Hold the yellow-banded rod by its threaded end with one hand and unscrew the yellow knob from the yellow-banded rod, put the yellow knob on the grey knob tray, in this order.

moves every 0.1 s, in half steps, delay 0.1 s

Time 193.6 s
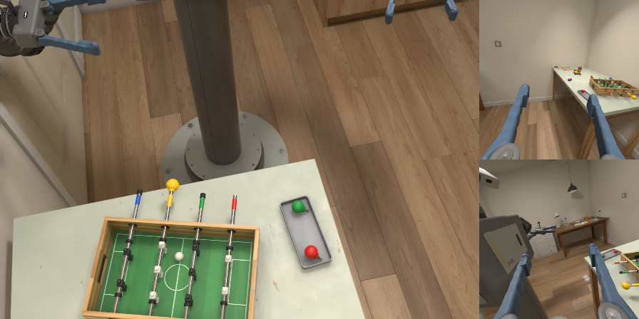C559 R421694450600507503502508400124e345754500 L595718468492507401401511508124e543741587

hold
Re481488510
Re453466528
Re429444542
Re420430548
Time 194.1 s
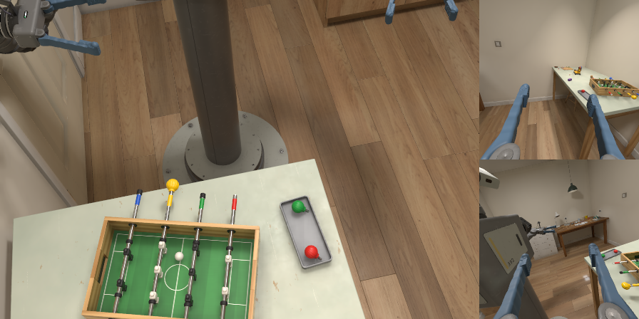C559 R421694450600507503503508400124e342752502 L595718468492507401401511508124e543741587

Re422422546
Re426416545
Re432410540
R498498500
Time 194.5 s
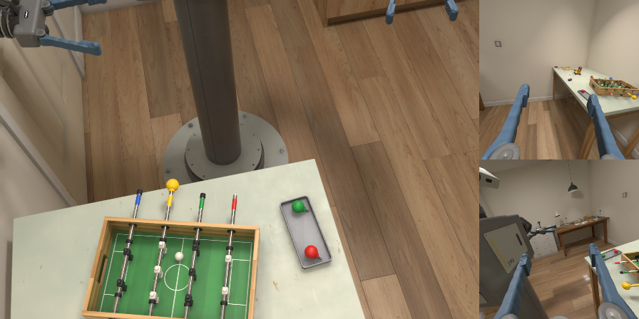C559 R422694450600507503503508400124e330741508 L595718468492507401401511508124e543741587

hold
R500500500
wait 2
R509518488492504498460 L485510486501504504460
R519538471486510497460 L466522468502506509460
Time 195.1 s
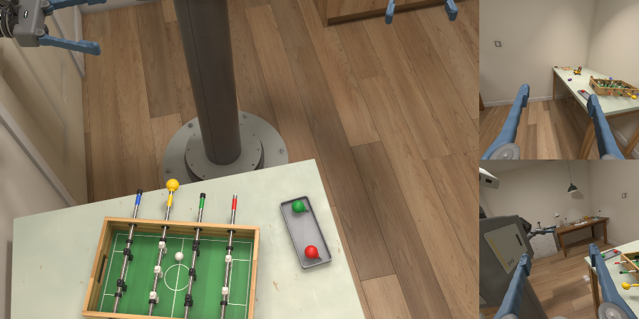C559 R422694450600507503502508400124e331741508 L595718468492507401401511508124e543741587

R530558457477518495460 L442536446503512515460
R533568452472524496500 L427542433504516519500
R535572454468530497460 L418548426507520522460
R532572458468532497460 L415548424509522523461
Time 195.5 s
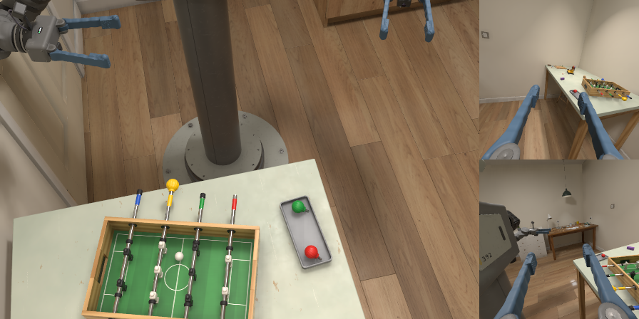C559 R427704443600504492492494401087e336748512 L585724459484507402401501516084e544743585

R528570465468532497460 L410546425511524525500
R523568468470534497500 L408544426513524525500
R522564474471536500500 L405540428515524524500
R522564476473536500500 L403538429518526522500
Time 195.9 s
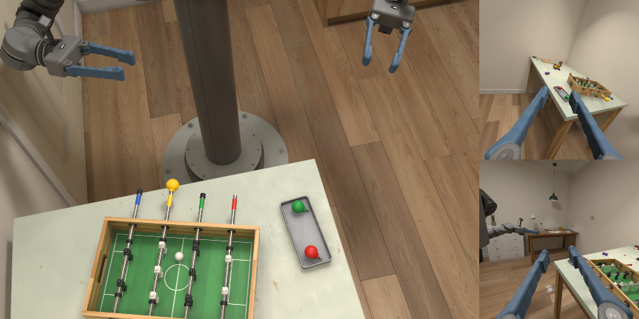C559 R432716437596497472472476407042e345757523 L569732445469509405405485529045e551746580

R519562480475536503500 L401536431520526521500
R516562481477538503500 L401534431522526519500
R516560485478538505500 L398530432523526517500
R516558485478540505500 L398528434525526516500
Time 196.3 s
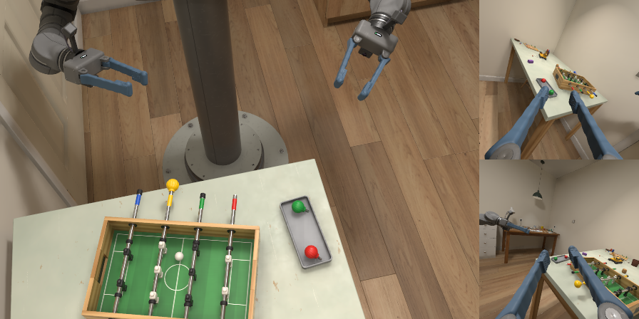C559 R435727433588492452453462420042e357764537 L552739433453515413414469541045e564747571

R515558487480540506500 L398526434528526514500
R515558487484542509500 L397524436530524511500e585498384
R515556489486542509500e602504576 L395522438531522507500
R515556489487542511500e606498569 L393518439534522505500
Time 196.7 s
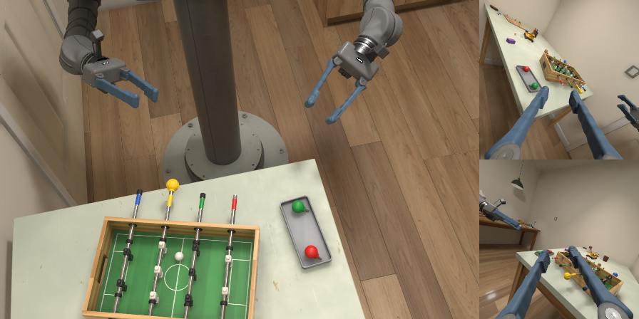C559 R438737431574488434438451439042e373767552 L533743421439523424424455547045e580747554

R515556489489540512500e605494562 L393516439536520504500
R515556487491540514500 L395514440537518500500
R516552485493540515500 L398512443537516498500
R516548485495538515500 L405510448536512496500
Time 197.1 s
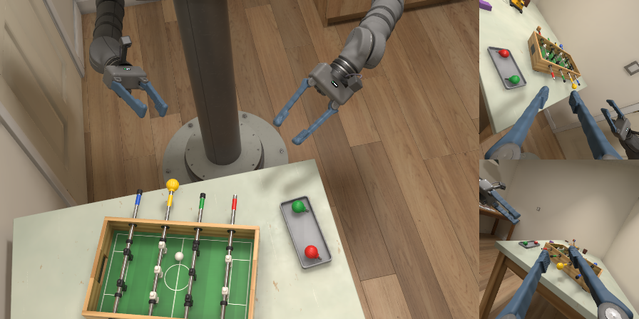C559 R441747429556487418429442460042e391766563 L514746410430536439431444545045e591746528

R514542485497532514500 L418508455532510495500
R511534488497526512500 L432504464526508495500
R508522493 L458502478517504496500
L480500489509502498500
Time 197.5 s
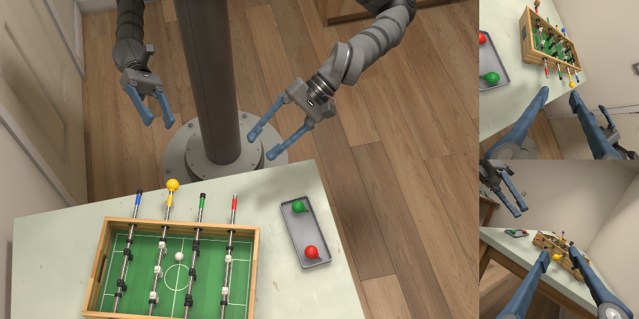C559 R443754426540489409427436476042e405764568 L500748403428548451432437539045e591744503

R500504500502502500500
hold
hold
hold
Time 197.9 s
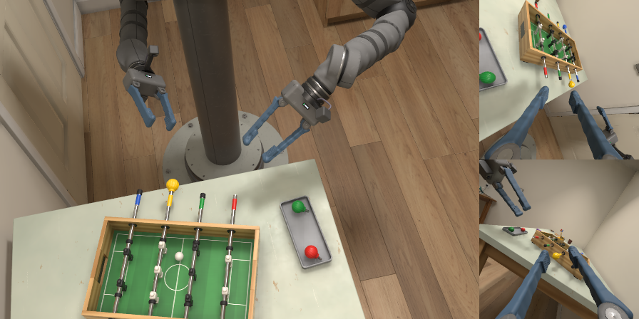C559 R443754426539490408427435477042e407764569 L499748402428550452432437537045e590744498

hold
Re474504496
Re451506491
Re435508488
Re439506487
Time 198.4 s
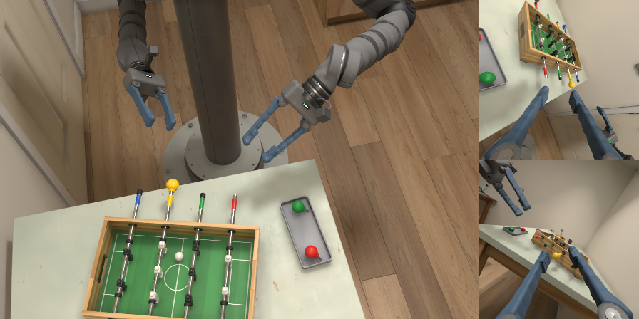C559 R443754426539490408427436476042e404764568 L499748402428550452432437537045e590744498

R499496494501502494500 L493500496
R498490481504508482500 L481500492504500501500
R499490469508514465500 L467500484508502500500
R499492459514520448500 L452500477513502499500
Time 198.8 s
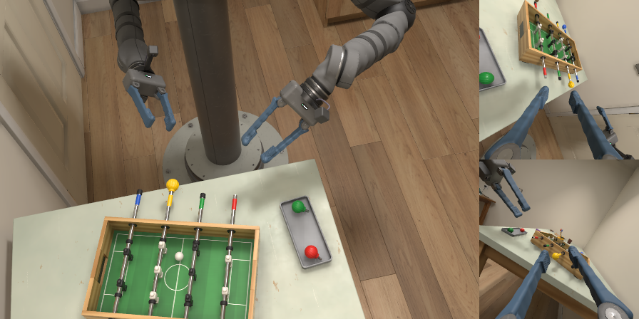C559 R443754425537489408425438477042e399765566 L498748401428550452432437537045e590744497

R499502459514520436500 L441502472517502498500
R503514468513520431500e507516469 L437502470519502496500
R507528479513518431500e436528457 L435502469522502495500
R508534490512516429500e439524460 L435502471524504493500
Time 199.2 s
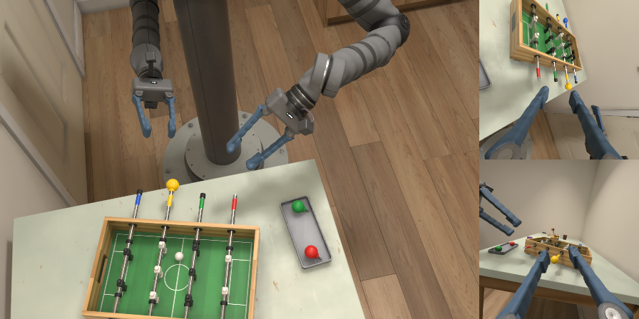C559 R443754418522487403406470483042e413766563 L489748397427555458432434532045e584745484

R513536495512514429500e476516468 L437502472526502493500
R515534497510514428500e511508478 L437500472526502493500
R518532494508512428500e533506483 L437500472524502493500
R521528490508510426500e547502484 L439500472523502491500
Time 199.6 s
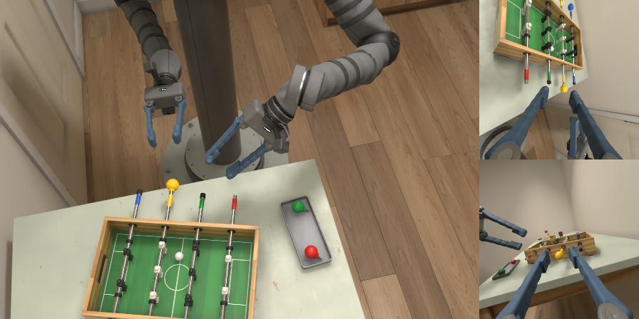C559 R445759416507487401401513492042e406770557 L477748392429563468430432523045e574743468

R522524482508508426500 L438504474523500491500
R522520476508508426500 L436508474523500491500
R519516469507506430500e542506468 L442516477520500492500
R516514467508506436500e527510461 L449524480516500493500
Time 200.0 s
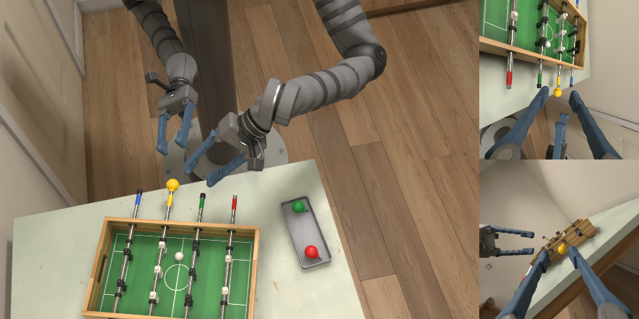C559 R449764414496492400417555499042e414770554 L466749387432570478427433514045e564738455

R509512467506504446500e513510460 L462528487511498494500
R505510468506504456500e506510462 L473528492507498495500
R501508476505502470500e500508471 L485520495
L495512497502500498500
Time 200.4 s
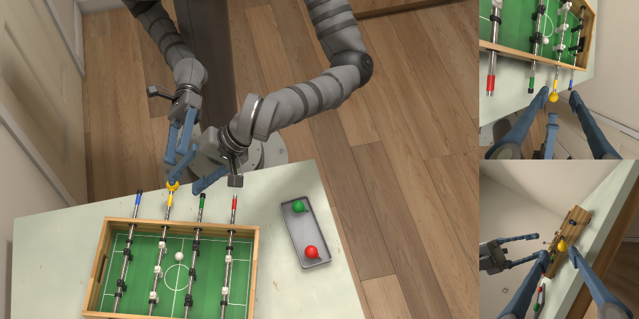C559 R451766408491498400441581504042e418772547 L458753384435574485424435508045e556737449

L498506500
hold
hold
R498504481500500492500 L491516496505504505476
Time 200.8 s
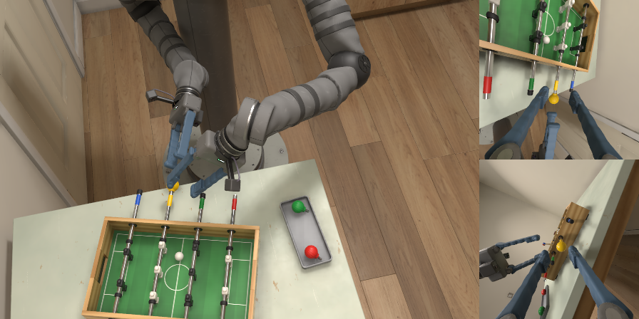C559 R451767406490500400446584505042e418773545 L458755384435575485424436507045e554737448

R498506463498500481500 L481532492510510508500
R496508444496500470500e500512447 L472550490517516514500
R495508438496498464500e490514436 L466556488521520517500
R495506439498498465500e491512439 L465554492519518515500
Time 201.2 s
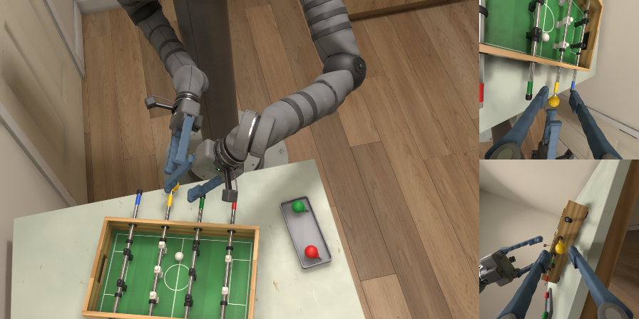C559 R451767401490500400454589504042e419773540 L455759382432573493427432508043e551738448

R496506446499498469500 L467546493516514512500
R497504460499500477500 L474532496
R496502470498500479500e502502474 L482522498
R500500484496500452500e492504480 L488512499
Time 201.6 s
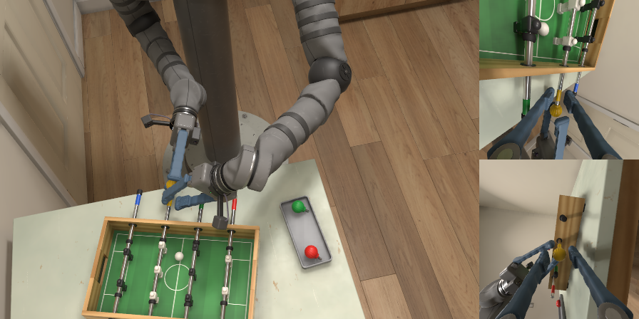C559 R450768391491500400472596502042e418775531 L449768381426567507433426507021e543738445

R500500492493500419500e500500492
R500500498489500391500e495502495
R500500500489500383500e503500503 L500500500500500500478
R500500500488500380500e492502498
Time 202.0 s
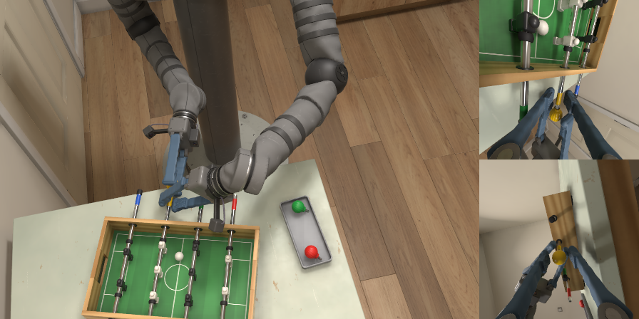C559 R450769389491500400513599499042e418775528 L448770381426567507434426507021e541739445

R500500500488500387500e500500502
R500500500493500421500
R500500500497500460500
hold
